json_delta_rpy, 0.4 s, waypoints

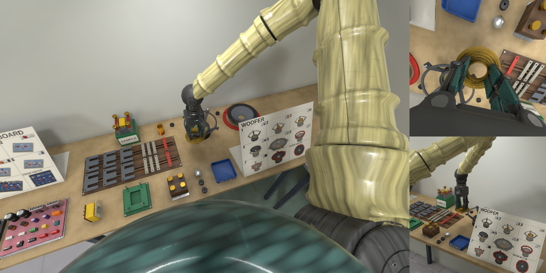R 645 -157 184, 1 0 -100, -2 100 0, 43. Base. Head -19 52. Camera 121 -25 845, 58 -20 -79, -33 -94 0

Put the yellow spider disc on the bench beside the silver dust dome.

{"arm": {"position": {"x": -46.4, "y": 23.8, "z": -78.1}, "rotation": {"roll": 0.1, "pitch": 0.2, "yaw": 0.1}, "grip": 0.35}}
